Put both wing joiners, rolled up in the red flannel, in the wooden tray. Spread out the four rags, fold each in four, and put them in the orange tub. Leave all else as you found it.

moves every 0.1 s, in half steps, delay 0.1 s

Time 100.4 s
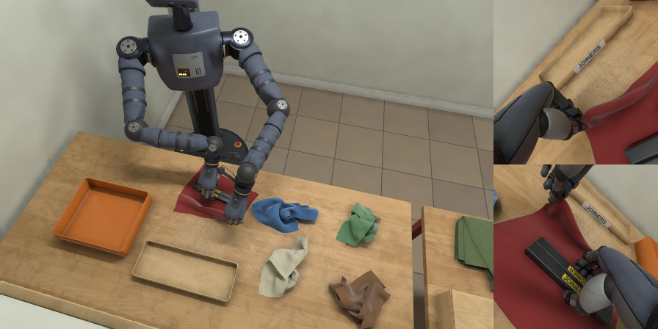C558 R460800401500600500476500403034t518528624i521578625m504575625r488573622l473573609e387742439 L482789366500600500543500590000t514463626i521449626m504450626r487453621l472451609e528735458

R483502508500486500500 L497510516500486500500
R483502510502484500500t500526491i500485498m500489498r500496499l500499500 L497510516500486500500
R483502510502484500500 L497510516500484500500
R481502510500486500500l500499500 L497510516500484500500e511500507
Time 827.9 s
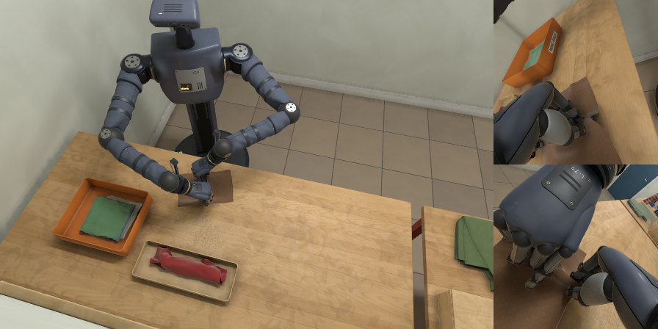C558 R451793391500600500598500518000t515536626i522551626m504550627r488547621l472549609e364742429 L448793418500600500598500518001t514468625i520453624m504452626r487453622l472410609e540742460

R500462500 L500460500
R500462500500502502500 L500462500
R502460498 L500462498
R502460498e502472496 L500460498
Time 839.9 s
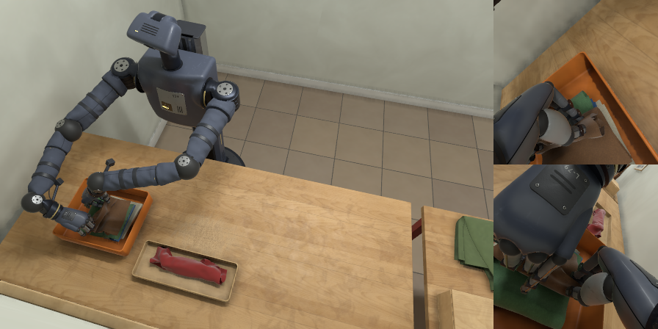C558 R342789358508600498597492477000t515536626i522551626m504549627r488547621l472549609e320740439 L348790385514599497597486478001t515468625i520452625m504452626r487453621l472410609e443734391

L496506500
L500502500
hold
hold
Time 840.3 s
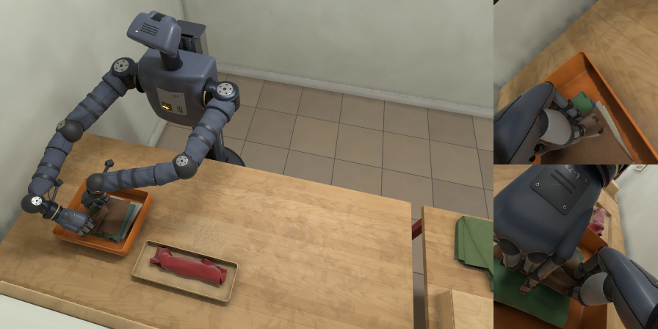C558 R341791358509600498597491477000t515536626i522551626m504549627r488547621l472549609e321741439 L348791385514599497596485478001t515468625i520452625m504452626r487453621l472410609e441735392

R500500500
R496500500 L496500500
R492500503 L492498503
R490498503500500502500 L490498503
R488498503 L488498503500500502500
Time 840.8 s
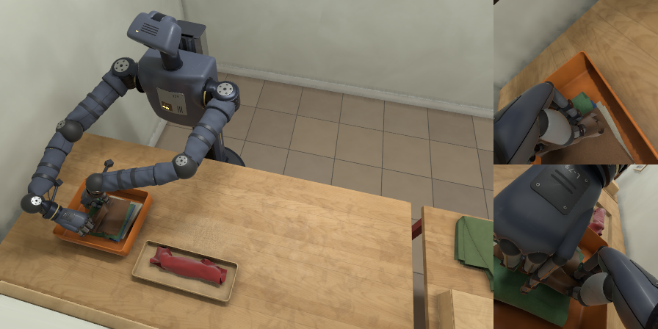C558 R341791359509600498597491477000t515536626i522551626m504549627r488547621l472549609e320741439 L347791386514599497596485478001t515468625i520452625m504452626r487453621l472410609e440735392

R488498501 L490500503
R490500501 L490500503
R490500503 L490500503500500502500
R488500503 L488500503
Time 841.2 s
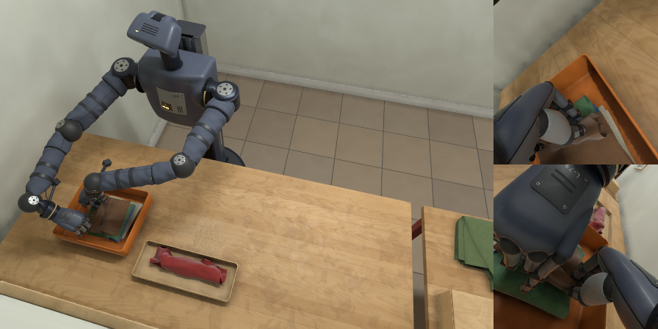C558 R338791359508600498597492477000t515536626i522551626m504549627r488547621l472549609e320741439 L344791386513599497596486478001t515468625i520452625m504452626r487453622l472410609e438735394

R488500503500500502500 L488500503
R490500503 L490500503500500502500
R490500503 L490502503
R488500503 L490502503
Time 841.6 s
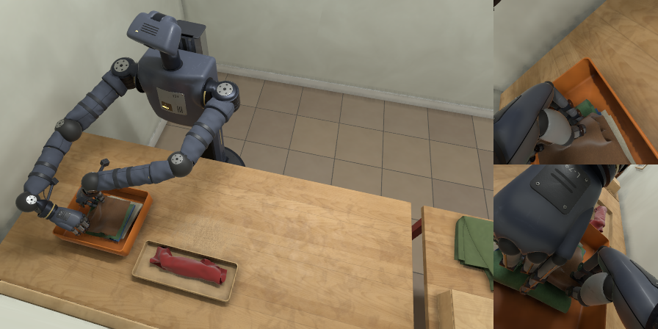C558 R336791360507600498597493477000t515536626i522551626m504549627r488547621l472549609e320741439 L342791387512599497597488477001t515468625i520452625m504452626r487453621l472410609e436736395

R488502503 L490500503500500502500
R490502501500500502500 L492500503
R494502501 L494500501
L496500500
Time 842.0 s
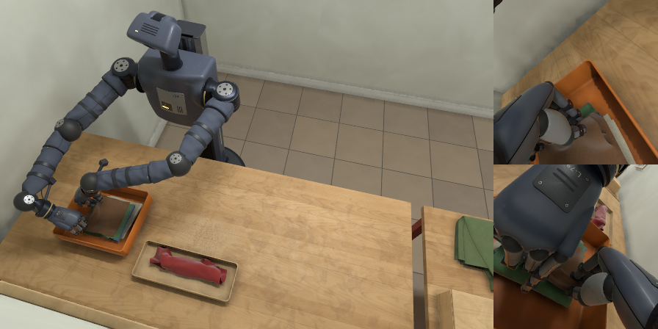C558 R333791360507600498597493477000t515536626i522551626m504549627r488547621l472549609e320741439 L340791387511599497597489477001t515468625i520452625m504452626r487453622l472410609e435736396

hold
hold
hold
R496496502t501519493i498490496m501494497r500501501l500501500 L496496502t502482494i500504498m500504497r500499500l501501500
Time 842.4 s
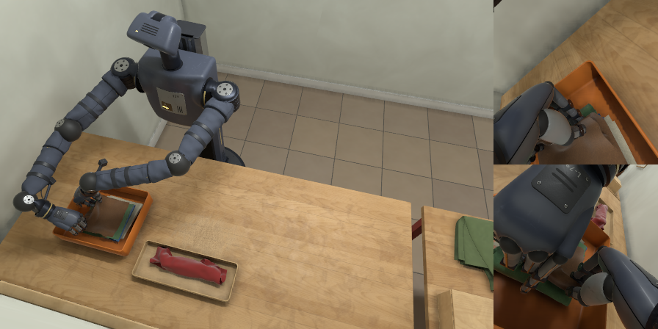C558 R333791360506600498597493477000t515536626i522551626m504549627r488547621l472549609e320740439 L339791387511599497597489477001t515468625i520452625m504452626r487453622l472410609e434736396

R490490503t501509496i499499499m500503498r499508501l499507501e496490500 L490492503t501490497i501493502m500496499r499492501l500505501
R488482503t500495499i500513501m500515500r499517501l499518501e494484501 L488484505500500502500t501502499i501484502m500488499r499485501l500509501
R490478503t500486499i500514499m500519499r500519500l500520500 L492478503t500510499i501478500m500476501r500479500l500514500
R496474502t500484500i500519499r501518500l501513499 L496472500500500502500t500514500i500482498m500481500r500483500
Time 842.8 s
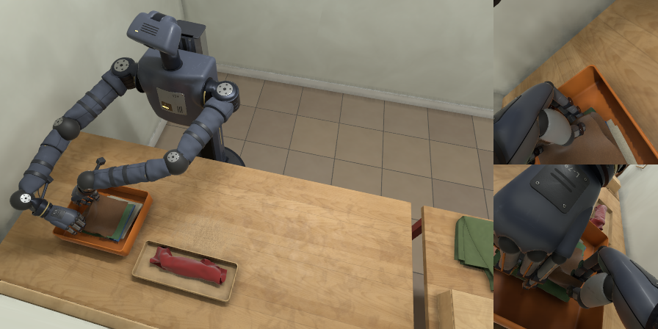C558 R331789361506600498597493477007t515536624i521557626m504558626r487558622l471561610e319739439 L337789388510599497597490477008t515466624i521443627m504444625r487442622l472417610e433736397

R498472500t500490500i500512499m500509499r501510499l501508499 L498472500t500509501i500489499r501494499
R498470500500500502500i500506500l501505499 L500472500500500502500t500503500i500496500r501496500
R500470500m500502500 L500470500500500504500e507482493
R502470502500500502500l500502500 L502470500r500497500e507480493
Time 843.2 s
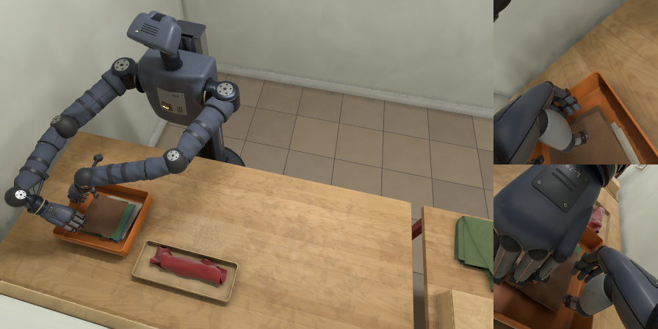C558 R330783361506600498597494477034t515522624i521572625m504571625r488572621l472573609e318736440 L337783388509600498597491477034t515478624i521428625m504428625r488430622l472426609e433733397

R502470500 L502472500502500502500
R504472500502500502500 L504472500502500502500
R506472499 L506470499
R508472499500500502500 L508472499500500502500
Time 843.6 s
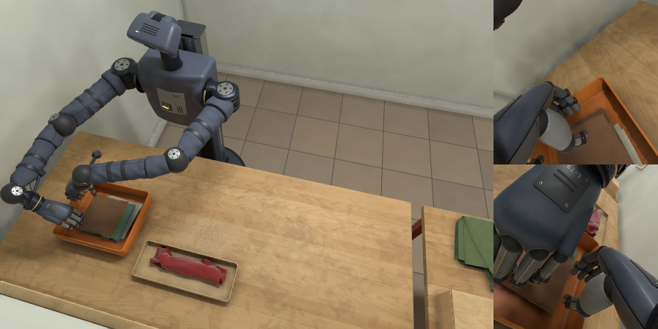C558 R331777361504600499597496478034t515522624i521571625m504571625r488572621l472574609e317733440 L337776388507600498597493477034t515478624i521428625m504428625r487428622l472426609e434730395

R506470497 L508472497500500504500
R506472499 L508472497
R508472499500500502500 L508472499500500502500
R508472499 L506472499500500502500e509480493
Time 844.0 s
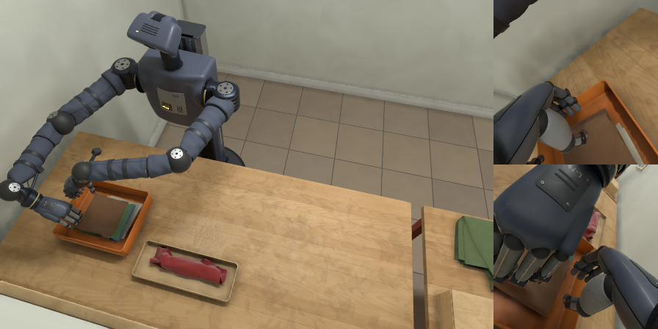C558 R332770360504600499597496477034t515522624i521571625m504571625r488572621l472574609e317730440 L339770387505600499597495477034t515478624i521428625m504428625r487428622l472426609e437727394

R506472497 L508472497
R506474497e504490498 L506474499500500502500e510474495
R506480499502500502500e506488495 L506478499502500502500e512478497
R506484499e504486498 L504482498e510484499
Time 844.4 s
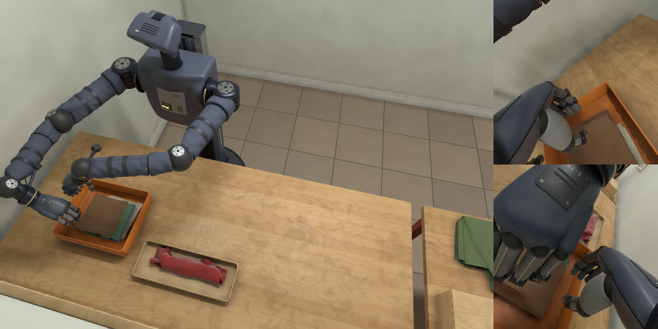C558 R334765360503600499597497477034t515522624i521571625m504571625r488572621l472574609e318727439 L340765387503600499597496477034t515478624i521428625m504428625r487428622l472426609e439723393

R504486500 L504488500
L502494500500500502500
R500496500
L500500500500500500500
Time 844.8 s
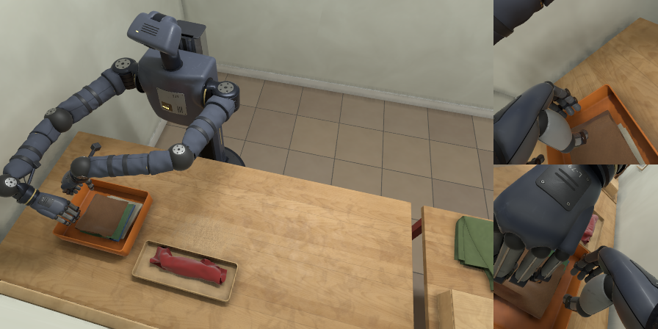C558 R334763360502600500597498477034t515522624i521571625m504571625r488572621l472574609e318725439 L341763387502600499597497477034t515478624i521428625m504428625r487428622l472426609e440720392

hold
R502498500t500496500i500504500m500505500r500505500l500504500 L502498500t500505500i500495500m500495500r500495500l500495500
R508494501500502500500t500487500i500513500m500513500r500513500l500513500 L518496498500496500500t500513500i500487500m500487500r500487500l500487500
R516486505500506500500t500480500i500520500m500520500r500517501l501517499 L536492497500494500500t500521500i500480500m500480500r500480500l500482498
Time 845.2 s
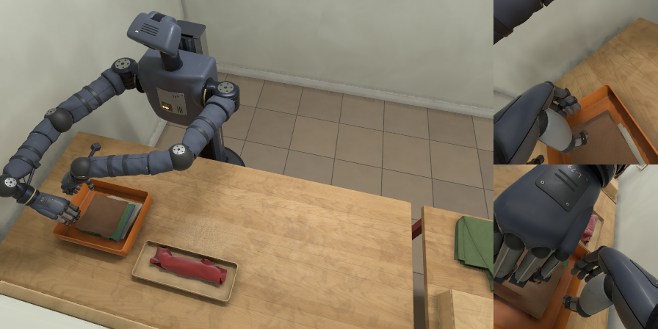C558 R334762360502600500597498477039t515520624i521574625m504574625r488575621l472577609e318725439 L341762387503600499597497478040t515480624i521425625m504425625r487425622l472423609e440720392

R523480506500508502500t500482500i500518500m500518500r500518500l501514498 L556486495500490502500t500518500i500483500m500483500r500483500l500485497
R527476508500508502500r500511500 L566482494500488502500
R533472509500510500500l500504498 L572482494500488500500
R533472511500512500500 L576484493500488500500e583478483
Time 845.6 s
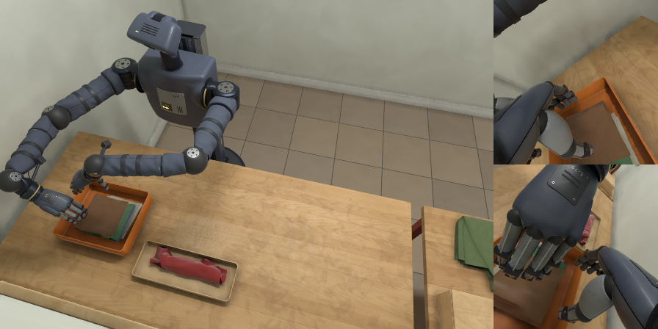C558 R339758361501600500596499472079t515500625i521594625m504594625r488594622l473593608e315724441 L353759386502600499599498485079t515500624i521406625m504406625r487406622l472405607e452719387

R533476513500512500500 L576482493500486500500
R533478515500512500500l499503499 L576482493502486500500
R534478517500512500500 L576482493502486500500
R534480517500510500500 L578482493502486502500
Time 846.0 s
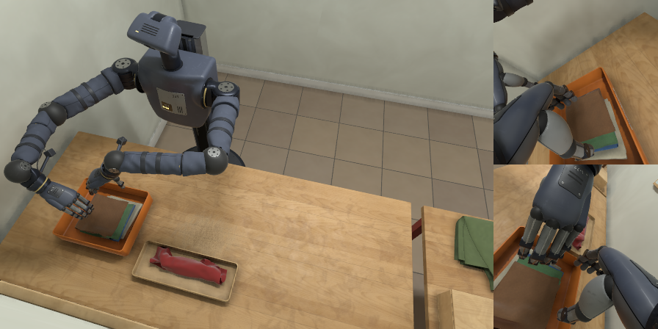C558 R347753364501600500593499463080t515499624i521594625m504594625r488595622l473594608e311723445 L369756384501600500600499495080t515501624i521406625m504406625r487406622l472405607e470715384

R536482519500510500500 L578484493500486500500
R536482519500512500500e487486515 L578486491500486500500e575486507
R534484521500512500500 L576486491500486500500
R534484523500510500500 L576486491500484500500
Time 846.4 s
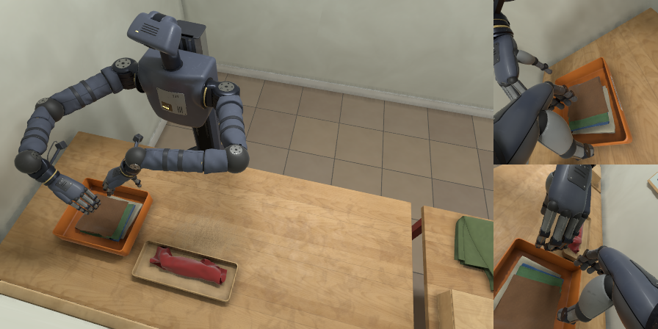C558 R354749368500600500589500455080t515499624i521594625m504594625r488595622l472596607e308721448 L386752383500600500600500506080t515501624i521406625m504406625r487406622l472405607e487713385

R534488523500510500500 L577488489500484500500
R534488523500510500500 L577490489502484498500
R534488525500510500500 L577492489502484498500
R535488527500510500500 L575490489500484500500e569494530
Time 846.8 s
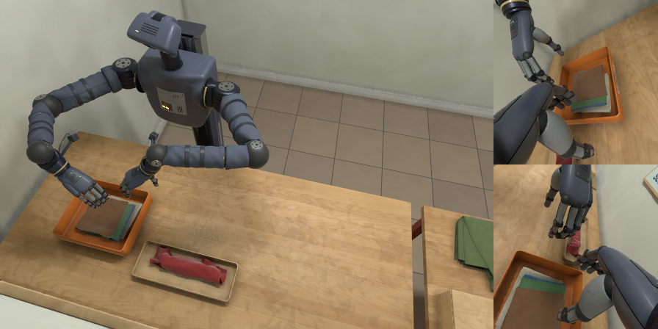C558 R362746373500600499586500449080t515499624i521594625m504594625r488595622l472596607e306720451 L403750380500600500598500518080t515501624i521406625m504406625r487406622l472405607e504713389

R534490525500510500500 L575490489500484500500
R534490525500510498500 L577490489500484498500
R532488525500510498500 L577490489500484498500
R532490525500510500500e497480508 L575490489500484500500
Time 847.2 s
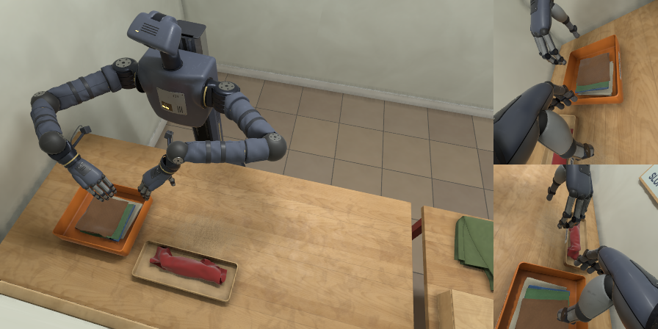C558 R369744379500600499582500442080t515499624i521594625m504594625r488595622l472596607e305718453 L419748378500600500595500530080t515501624i521406625m504406625r487406622l472405607e519713396

R530490521500510500500e499480506 L567492490500484500500
R528490520500508500500 L559492491500486498500
R521494514502506500500 L545494492500490498500
R513496511502504500500 L534496495502494500500
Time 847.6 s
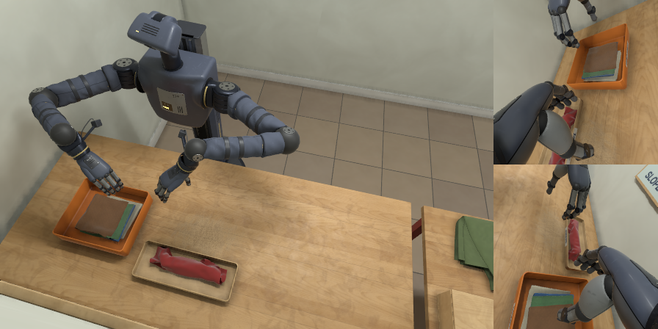C558 R375742383500600499577500437080t515499624i521594625m504594625r488595622l472596607e304715454 L434746376500600499591500541080t515501624i521406625m504406625r487406622l472405607e530715404

R507498505 L518498498502496500500
hold
hold
hold
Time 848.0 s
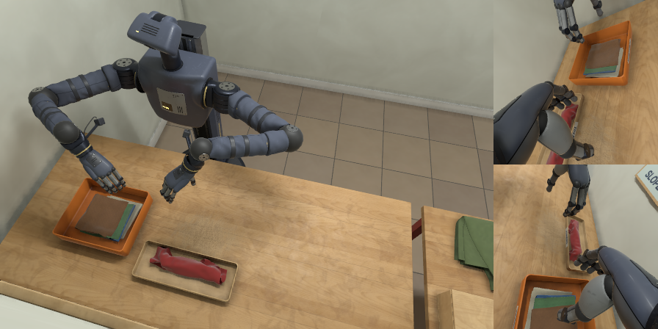C558 R377741384500600500577500436080t515499624i521594625m504594625r488595622l472596607e304714454 L437746376500600500590500543080t515501624i521406625m504406625r487406622l472405607e534715407

hold
hold
hold
L500500500
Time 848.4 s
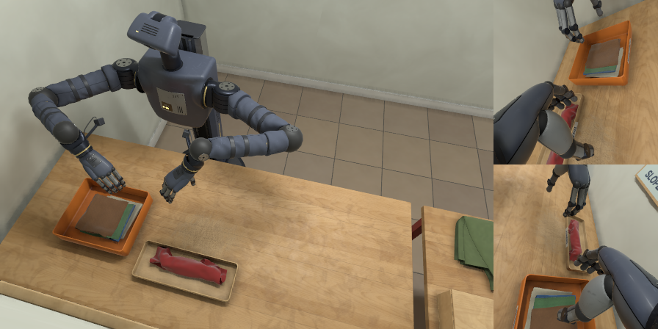C558 R376741384500600500577500436080t515499624i521594625m504594625r488595622l472596607e304714454 L437746376500600500590500543080t515501624i521406625m504406625r487406622l472405607e533715407

hold
hold
hold
hold
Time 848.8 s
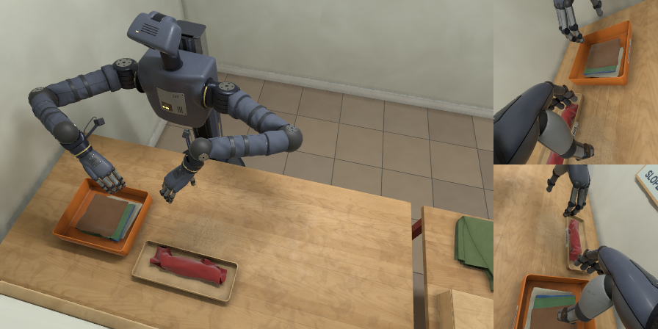C558 R376741384500600500577500436080t515499624i521594625m504594625r488595622l472596607e304714454 L437746376500600500590500543080t515501624i521406625m504406625r487406622l472405607e533715407

done
